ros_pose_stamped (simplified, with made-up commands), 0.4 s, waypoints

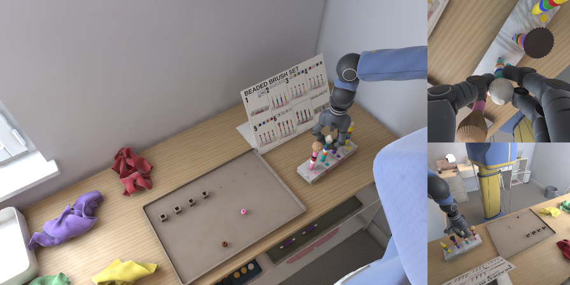R 541 -606 158, 0 0 -100, -89 -45 0, 5, tips 0 -15 175, 15 14 177, -15 10 176. Base. Camera 133 215 1258, 50 -36 -79, -64 -77 -6
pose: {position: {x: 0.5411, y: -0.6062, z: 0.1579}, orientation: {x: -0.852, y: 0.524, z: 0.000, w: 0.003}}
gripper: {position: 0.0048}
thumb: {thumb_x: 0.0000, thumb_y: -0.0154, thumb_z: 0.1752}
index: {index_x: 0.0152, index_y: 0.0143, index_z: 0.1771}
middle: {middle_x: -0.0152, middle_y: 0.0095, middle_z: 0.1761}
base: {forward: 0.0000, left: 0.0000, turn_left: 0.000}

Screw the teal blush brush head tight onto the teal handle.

pose: {position: {x: 0.5406, y: -0.6085, z: 0.1591}, orientation: {x: -0.590, y: 0.807, z: 0.000, w: 0.003}}
gripper: {position: 0.0000}
thumb: {thumb_x: 0.0000, thumb_y: 0.0105, thumb_z: 0.1622}
index: {index_x: 0.0152, index_y: -0.0071, index_z: 0.1681}
middle: {middle_x: -0.0152, middle_y: -0.0070, middle_z: 0.1691}
base: {forward: 0.0001, left: 0.0000, turn_left: 0.001}
